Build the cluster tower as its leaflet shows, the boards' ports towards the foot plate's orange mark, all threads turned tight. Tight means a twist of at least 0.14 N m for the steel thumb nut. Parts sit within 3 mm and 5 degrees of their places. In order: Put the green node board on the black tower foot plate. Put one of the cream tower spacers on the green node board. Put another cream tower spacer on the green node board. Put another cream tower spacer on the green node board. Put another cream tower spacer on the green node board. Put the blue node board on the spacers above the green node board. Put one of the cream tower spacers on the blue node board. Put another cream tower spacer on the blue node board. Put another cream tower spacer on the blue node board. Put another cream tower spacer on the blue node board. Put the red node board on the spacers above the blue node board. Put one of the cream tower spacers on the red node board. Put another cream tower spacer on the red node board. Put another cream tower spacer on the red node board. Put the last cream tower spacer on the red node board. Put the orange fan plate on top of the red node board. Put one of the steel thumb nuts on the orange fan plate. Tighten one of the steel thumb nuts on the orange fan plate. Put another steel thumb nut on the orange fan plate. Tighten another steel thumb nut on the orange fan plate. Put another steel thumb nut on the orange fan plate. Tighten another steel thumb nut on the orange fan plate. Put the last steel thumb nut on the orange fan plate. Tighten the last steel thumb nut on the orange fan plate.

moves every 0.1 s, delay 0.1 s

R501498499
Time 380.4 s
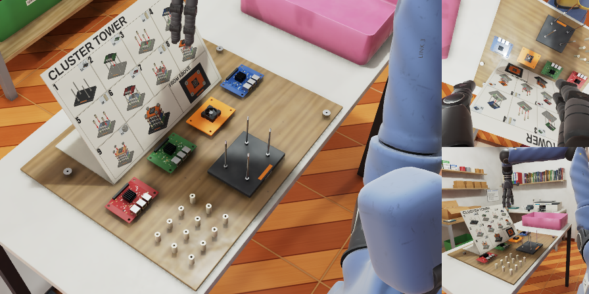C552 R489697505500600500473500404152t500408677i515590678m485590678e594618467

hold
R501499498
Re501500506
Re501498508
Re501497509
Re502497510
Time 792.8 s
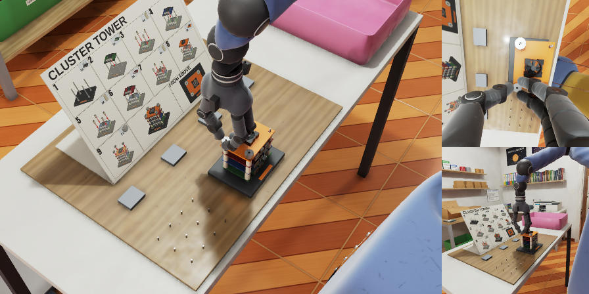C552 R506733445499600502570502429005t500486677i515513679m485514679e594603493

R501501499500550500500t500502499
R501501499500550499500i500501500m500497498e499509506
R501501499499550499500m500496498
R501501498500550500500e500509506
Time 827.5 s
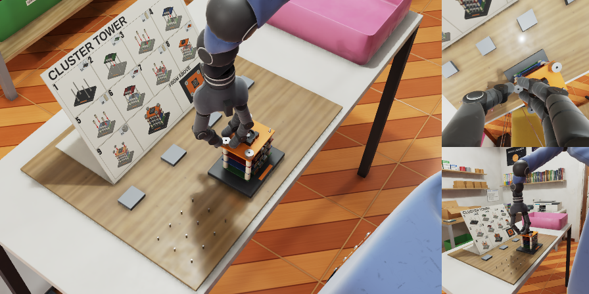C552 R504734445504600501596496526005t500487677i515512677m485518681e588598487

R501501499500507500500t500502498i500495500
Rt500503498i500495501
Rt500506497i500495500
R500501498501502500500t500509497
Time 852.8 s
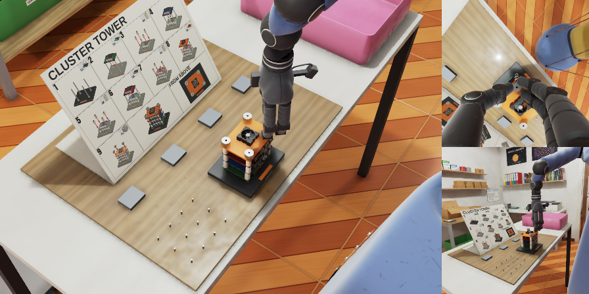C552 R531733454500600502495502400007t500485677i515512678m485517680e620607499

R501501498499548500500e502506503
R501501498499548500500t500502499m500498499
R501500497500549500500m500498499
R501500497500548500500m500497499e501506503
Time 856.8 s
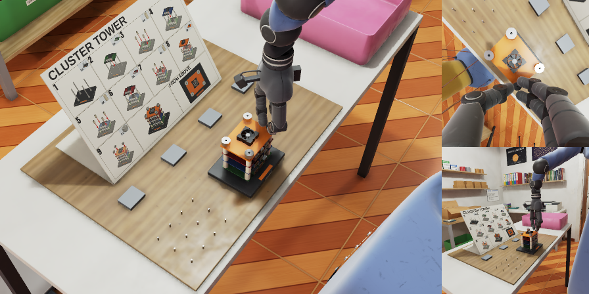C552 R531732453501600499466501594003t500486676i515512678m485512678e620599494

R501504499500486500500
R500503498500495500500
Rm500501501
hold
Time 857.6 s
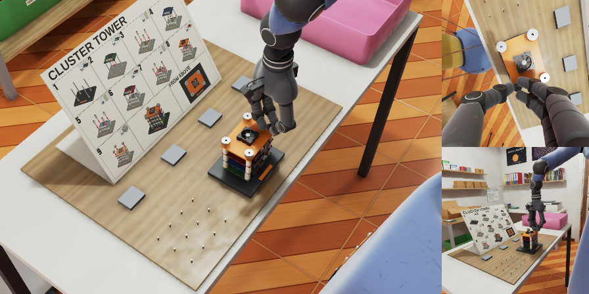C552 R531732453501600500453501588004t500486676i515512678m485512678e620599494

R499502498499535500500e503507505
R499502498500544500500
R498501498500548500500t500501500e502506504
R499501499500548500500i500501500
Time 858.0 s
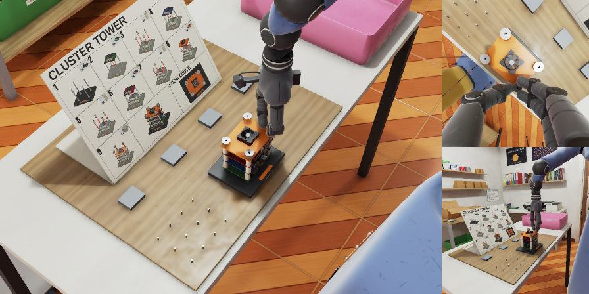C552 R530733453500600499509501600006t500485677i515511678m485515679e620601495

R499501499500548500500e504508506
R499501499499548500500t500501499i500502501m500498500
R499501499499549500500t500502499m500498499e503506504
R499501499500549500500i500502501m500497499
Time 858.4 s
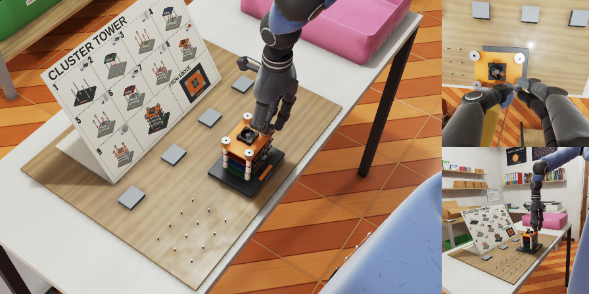C552 R530733453499600499572502570005t500485677i515512678m485514679e621603496

R499500499500548500500
R500500499500548500500m500497499e502507504
R500501499500549500500i500502501
R500501499500549499500t500502499m500496498e500505503
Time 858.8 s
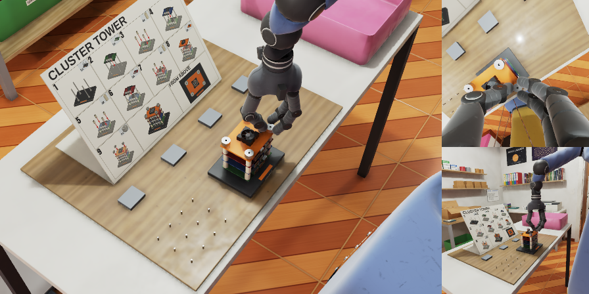C552 R530733454498600500600502507005t500486677i515512678m485514679e621604497

R500501499499548500500
R500500499500548500500i500503501e501505503
R501500499500549500500m500496499
R500500498500549500500t500502499e500504503
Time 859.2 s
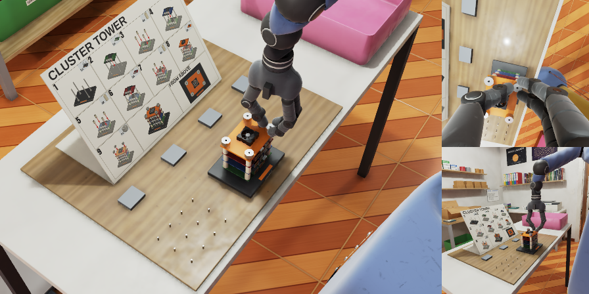C552 R530733454499600502575502434005t500485677i515512678m485513678e621606498

R500500498499548500500
R500500498500548500500i500503502e500504503
R501501499500548500500m500496499
R501500499500548500500t500503499e501505503
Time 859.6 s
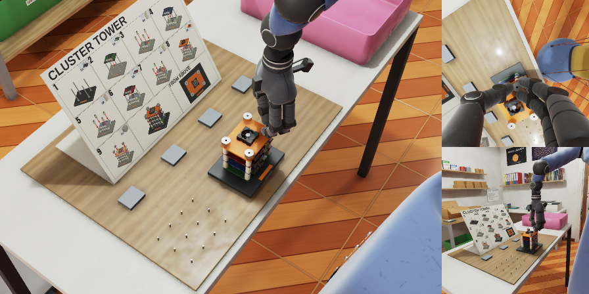C552 R530733454499600502523502403006t500485677i515515679m485512678e620607499

R501500499499548500500i500499500m500497499
R502500498499548499500e501505502
R502500498500548499500t500504499i500498499
R501500497500548500500i500497499m500498499e501505503
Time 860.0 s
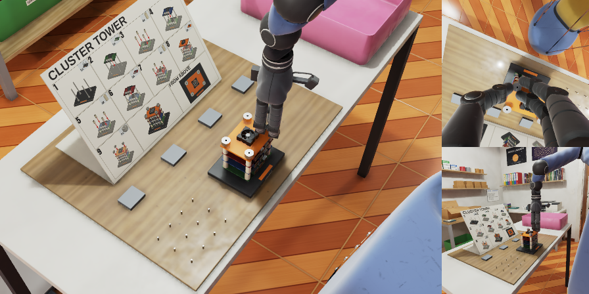C552 R531733454501600502454502411006t500485677i515515679m485511678e620608499

R501500497500548500500m500499499
R502500497500547500500i500497499e502506504
R501500497499547500500i500497498
R501500496499546500500t500505498i500496498m500499499e503506503
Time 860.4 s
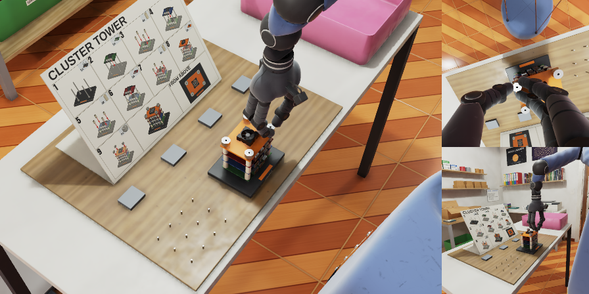C552 R531733454501600501408501462005t500485677i515514679m485512678e621610501

R500500496499542499500e502504502
R500498496500529499500
R499494497500508500500m500499500
R499493498500486500500i500496499
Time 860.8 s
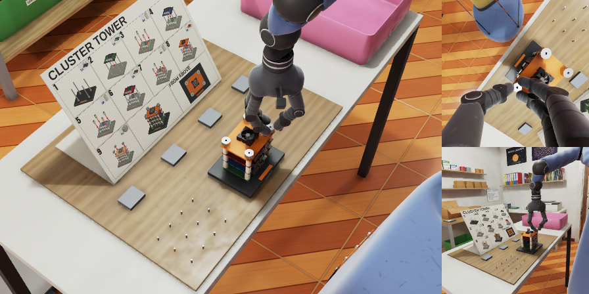C552 R531732453502600500400502501003t500487676i515512678m485512677e620609500

R499495499500468500500i500498499
R499497500500457500500t500499501i500501501m500500501e503497499
R499498500500453500500t500497502m500501501
R499499500500452501500t500497501e504497498
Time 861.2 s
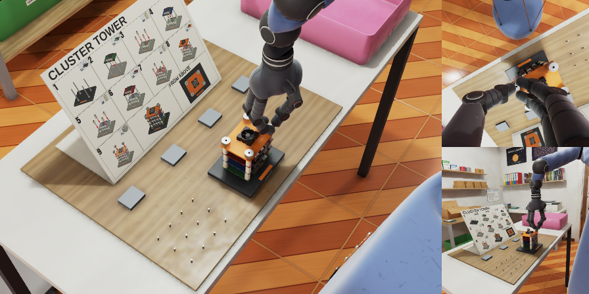C552 R531731454501600501416502447001t500488676i515512678m485512678e621608499

R499500499500452501500i500501500
R499499500501453500500
R499498499501453500500t500499500e501498499
R498499499501453500500
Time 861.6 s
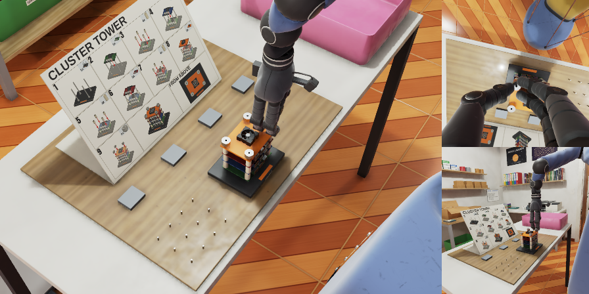C552 R531731454500600501471502404003t500486676i515512678m485512678e621606499

R499499499500453500500e503498499
R499499498500453500500
R498498498500453501500
R498499498501453501500e503499499
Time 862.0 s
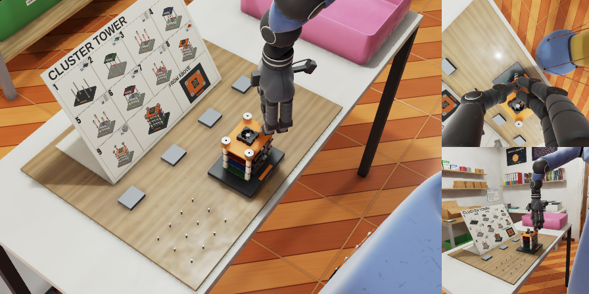C552 R530731454499600501547501412004t500486676i515512678m485512678e621606498

R499499498501453500500
R499498497501453500500e502498499
R499499497500453500500
R500499498500453500500e504500500
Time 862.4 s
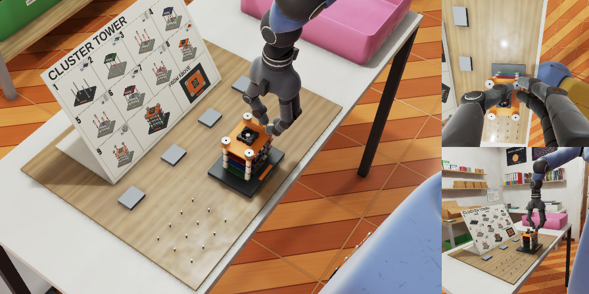C552 R530731454499600501589502455004t500486676i515513678m485512678e621604497

R500499498500453500500
R499498497500453500500e503499500
R499499497500453500500
R500499498501453501500e503498499
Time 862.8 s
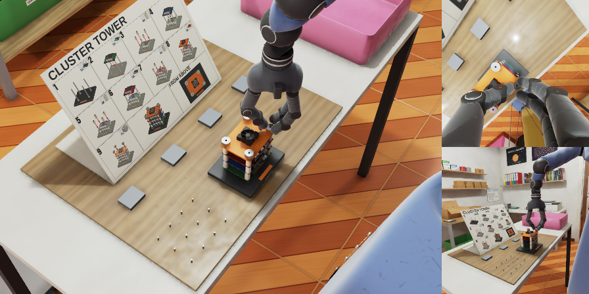C552 R530731453499600500597501524004t500486676i515513678m485512678e621603497

R501499498501453501500
R501498497500453500500e503498498
R500499497500453500500
R500499498500453500500e501498499
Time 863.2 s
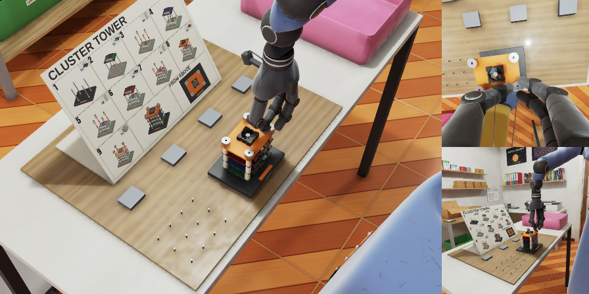C552 R530731453499600499559501581004t500486676i515513678m485512678e622602495

R501499499500453500500
R501499499500453500500e501497498
R501499498500453500500
R501499498501453500500
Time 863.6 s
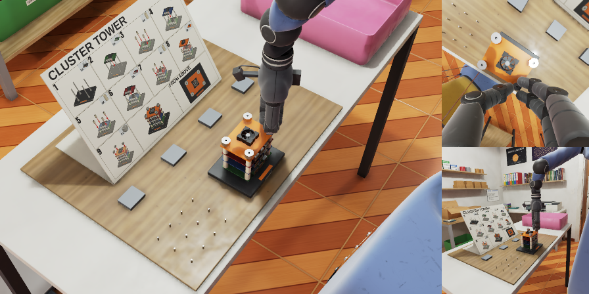C552 R531731453500600498493502600004t500486676i515513678m485512678e621600494

R501501499501455500500e500498500
R501504499500469500500
R500505499500485500500
R500503499500495500500
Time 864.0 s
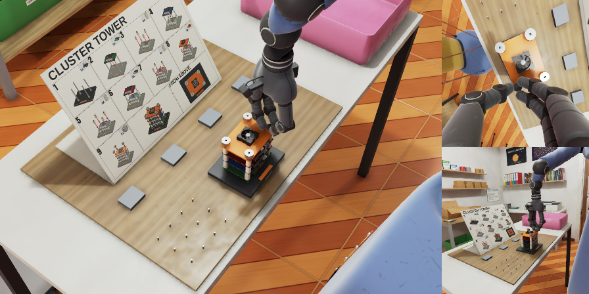C552 R531733453501600499448501586004t500486676i515513678m485511678e620599494

R500502498
Rm500502501
hold
R499502498500502500500t500501500
R499502498500510500500m500502501
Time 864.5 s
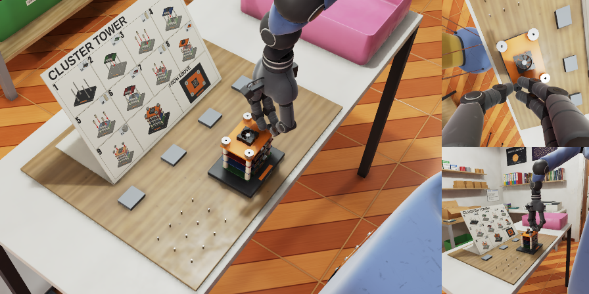C552 R531733453501600499448501585004t500486676i515513678m485512677e620599494

R499502498500522500500e503504503
R499502498499534500500i500499500
R498501498499543500500m500502501e504507505
R498501499500547500500m500501501
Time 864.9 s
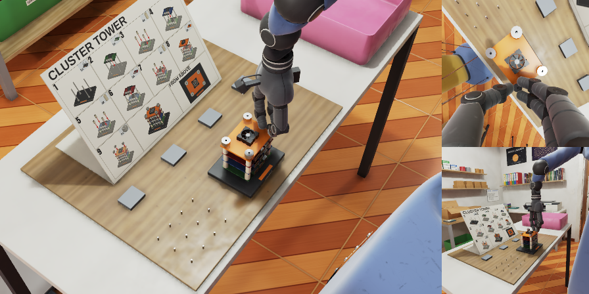C552 R531733453500600498490502599005t500486677i515512678m485514678e620601495

R499501498500549500500t500501500m500500501e503507505
R499501498500549500500i500501500
R499501499500548500500e503507505
R499501499500548500500m500498500
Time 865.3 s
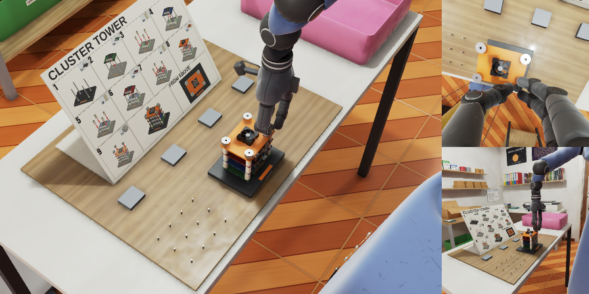C552 R530733453499600499557501582005t500486677i515512678m485515679e621602496

R499501499500549500500i500501501e502506504
R500501499500549500500m500497499
R500500499500548500500i500501501e502506504
R500501499499548500500t500501500m500497499
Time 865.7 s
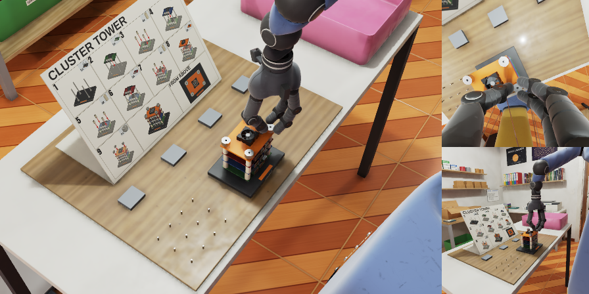C552 R530733453498600500596502526005t500486677i515512678m485514679e621604497

R500501499499548500500i500502501m500497499e501506503
R500501499500549500500
R500501498500549499500m500496499e499505503
R500501499500548499500
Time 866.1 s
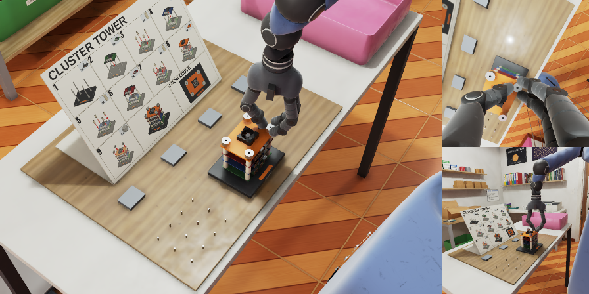C552 R530733454499600501586502450005t500485677i515512678m485513679e621605498

R500501499500548500500t500502499e501505503
R500501498500549500500
R501501498500548500500m500496498e501506504
R500501498500548500500
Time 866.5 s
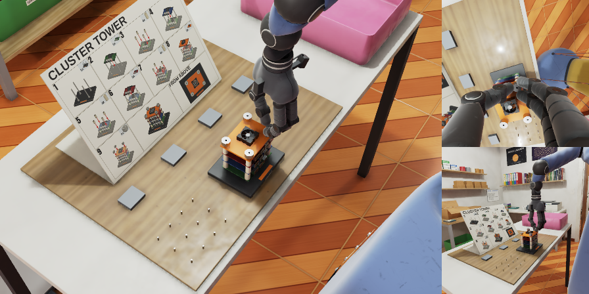C552 R530733454499600502534502406005t500485677i515512678m485513678e620606498

R500500498500549500500i500503501e502505504
R500501498500549500500t500503499
R500501498500548500500e502505504
R500500498499548500500
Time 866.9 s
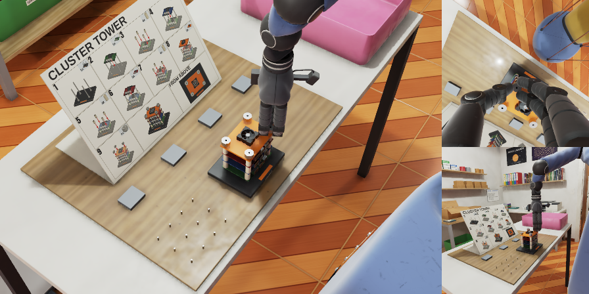C552 R531733454500600502473502404005t500485677i515512678m485512678e620607499

R500500498500548500500e503506504
R500501498500549500500t500504498i500503501
R500500497500549500500e502505503
R501500497500549500500
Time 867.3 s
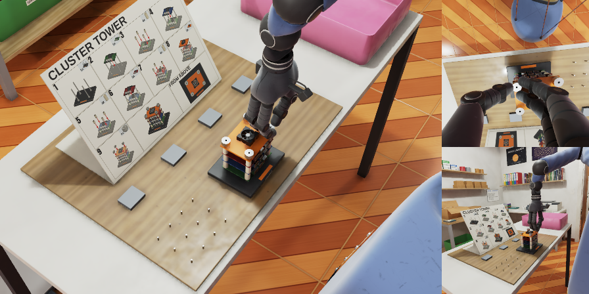C552 R531733454501600501417502444006t500485677i515515679m485512677e620609500

R501500497500547500500m500498500e503506504
R500500497499543500500t500504499i500499500
R500498497499531500500t500504499
R500495497500511500500i500498499e504499500
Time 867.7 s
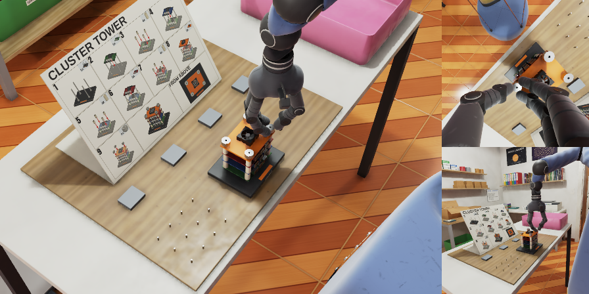C552 R531733454501600500400501500006t500486677i515515679m485512678e621611501

R499493498500489500500t500504499i500497499e503495497
R499495499500469500500i500498499e503496498
R499497500500457500500t500499501m500501500e503499499
R499499500500453500500t500497501
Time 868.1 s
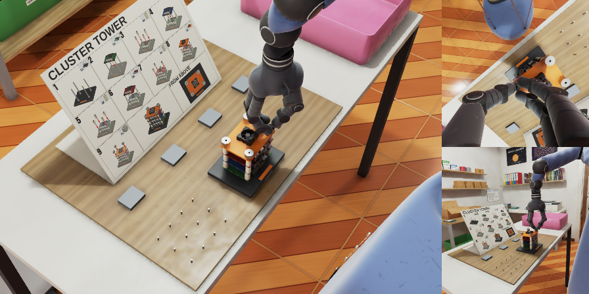C552 R531731454501600501407501463000t500489676i515513678m485511678e621608500

R499499500501453500500e501499500
R499499500501453500500m500501500e502497499
R499499499500453500500
R499499499500453500500e503499499
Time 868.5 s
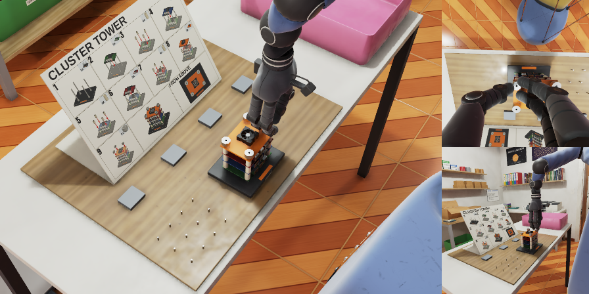C552 R531731454501600501461501408004t500486677i515513678m485512678e621607499

R499498499500453501500
R498499499501453501500e503498499
R498499499501453500500
R498498498501453500500e501498499
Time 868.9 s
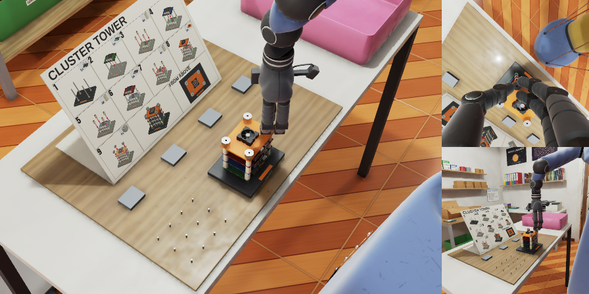C552 R530731454500600502521502402004t500486677i515513678m485512678e621606498

R499499497500453500500
R499499498500453500500e504499500
R499499498500453500500
R499499498500453500500e503499499
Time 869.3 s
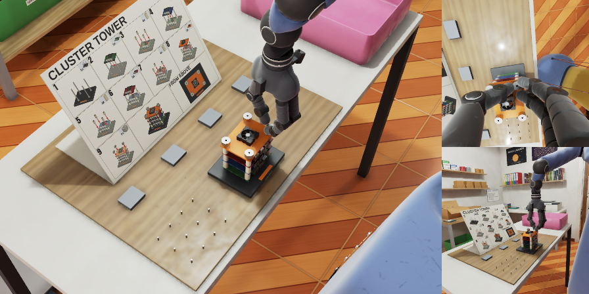C552 R530731454499600501579502439004t500486677i515513678m485512678e621605497

R499499497500453500500
R499499497501453501500e503499500
R500499497501453501500
R500498497500453500500e503499499
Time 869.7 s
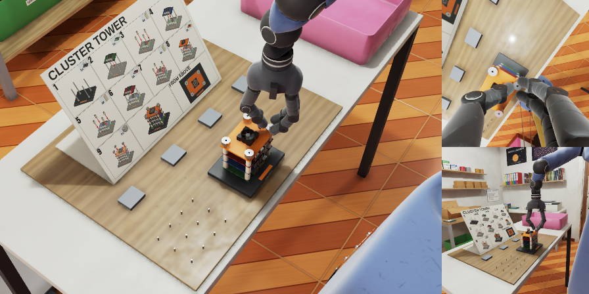C552 R530731453498600501600502504004t500486677i515513678m485512678e621603497

R500499498500453500500
R500499498500453500500e503498499
R501499498500453500500
R501498497500453500500
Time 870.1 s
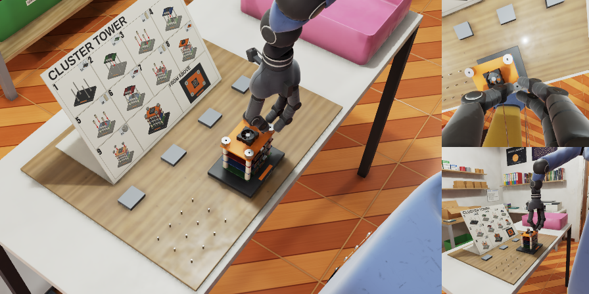C552 R530731453499600499573501568004t500486677i515513678m485512678e621602496

R501499498500453500500e502498499
R501499498501452501500
R500499498501453501500e501497498
R501499498500453500500
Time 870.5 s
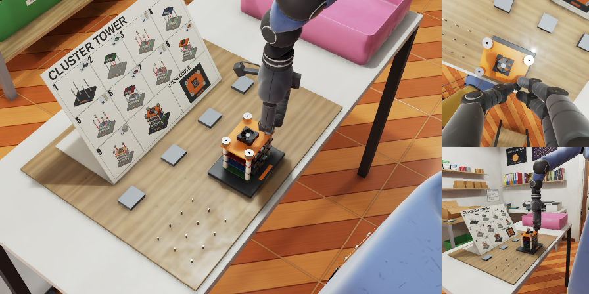C552 R531732453499600499512501599004t500486677i515513678m485512678e621600495

R501499499500453500500e500497498
R500501499500455500500
R500503499500467500500
R500505499500483500500
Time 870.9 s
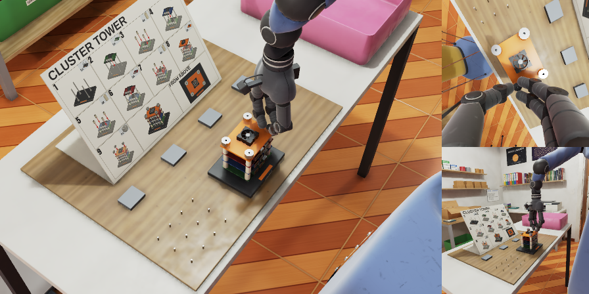C552 R531732453501600499452502588004t500486677i515513678m485512677e620599494

R500503499m500501501
R500502498500499500500
hold
Rm500503502
R500502498500501500500
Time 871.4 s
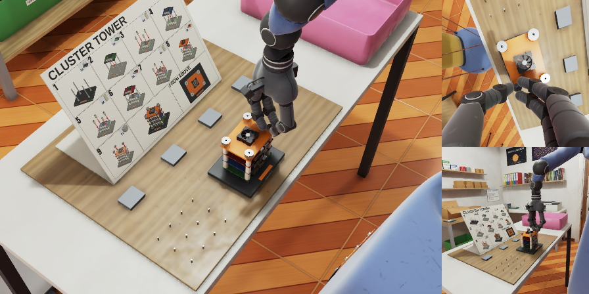C552 R531733453501600499447501585004t500486677i515513678m485511677e620600494

R499502498500510500500
R499502498500521500500e502504503
R499502498500533500500m500503502
R498501498500542500500m500503502e503507505
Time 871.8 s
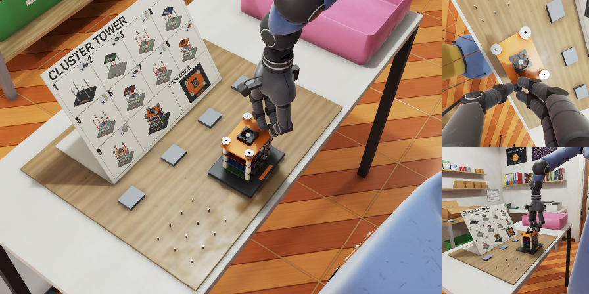C552 R531733453500600499472501596005t500486677i515512678m485513678e620600495

R498501499500547500500
R499501499500549500500m500501501e504507505
R499501499499549500500i500501501m500499500
R499500499500548500500e504506505
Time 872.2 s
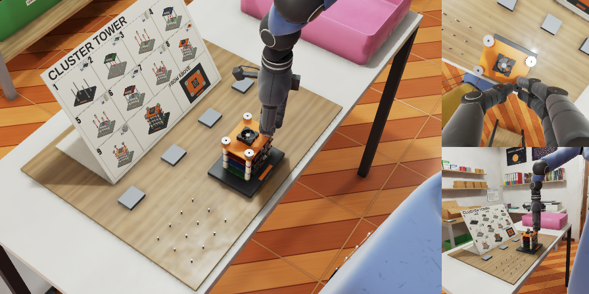C552 R530733453499600499540501592006t500486677i515512677m485516680e621602496

R499501499500548500500m500497499
R499501499500549500500e502505503
R500500499500549500500m500496498
R500500499500548500500m500496498e501505503
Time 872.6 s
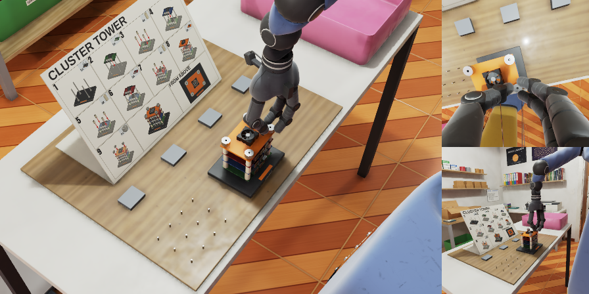C552 R530733453498600500590502544005t500485677i515512678m485515679e621604497

R500501499500548500500t500501500i500502501m500496498
R500500499499549500500m500496498e501506503
R500500499499549500500m500495498
R500501499500548500500e500506503
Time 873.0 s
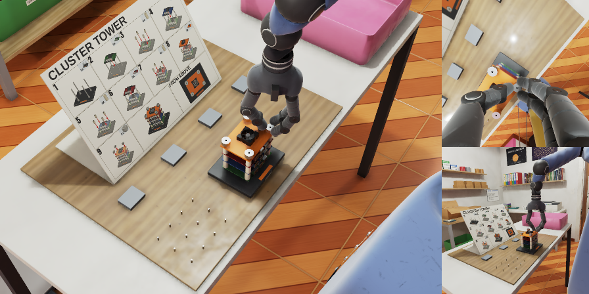C552 R530733454498600501597502475005t500485677i515512678m485514678e621605498

R500501499500548500500t500502499
R500500498500548500500e500505503
R500501499499549500500m500495499
R500500499499549500500i500503501e500505502
